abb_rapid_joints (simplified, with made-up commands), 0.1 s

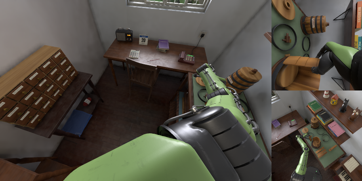R joints 10 57 49 -95 47, 199 -733 1014, -76 1 -65, -6 -100 5, 21, tips 16 23 124, 16 72 125, 7 45 63, -10 43 56. Torso joints 857. Base. Camera 114 -29 1599, 50 -22 -84, -41 -91 0
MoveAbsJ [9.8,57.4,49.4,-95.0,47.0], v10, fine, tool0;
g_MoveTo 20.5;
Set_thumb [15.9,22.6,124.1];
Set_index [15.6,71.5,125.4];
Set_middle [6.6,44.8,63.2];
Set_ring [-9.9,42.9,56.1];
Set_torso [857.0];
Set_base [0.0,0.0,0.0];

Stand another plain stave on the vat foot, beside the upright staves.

MoveAbsJ [10.1,56.9,47.9,-97.2,46.9], v150, fine, tool0;
g_MoveTo 5.7;
Set_thumb [16.8,38.7,120.1];
Set_index [17.5,54.7,121.4];
Set_middle [6.6,44.8,63.1];
